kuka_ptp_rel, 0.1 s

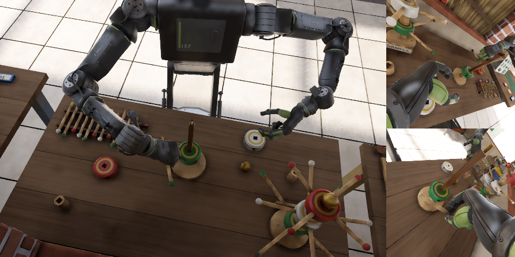R joints 66 35 -63 88 98 -81 -59, 470 -97 173, 4 -2 -100, -27 96 -3, 7, tips 15 36 124, 23 59 125, 6 59 125, -11 42 56, -22 42 51. L joints -45 73 28 120 131 -44 16, 325 243 210, -24 -90 -36, -95 13 30, 48, tips 15 -15 124, 24 -78 125, 7 -79 125, -10 -40 66, -22 -39 60. Torso joints 426. Base. Camera 893 -44 1073, -52 3 -85, -2 100 5

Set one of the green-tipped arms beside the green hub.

R: PTP_REL {A1 1.57, A2 -5.07, A3 -0.24, A4 -6.19, A5 -0.24, A6 -1.17, A7 -3.67}
R: GRIP(0.0)
L: GRIP(48.5)
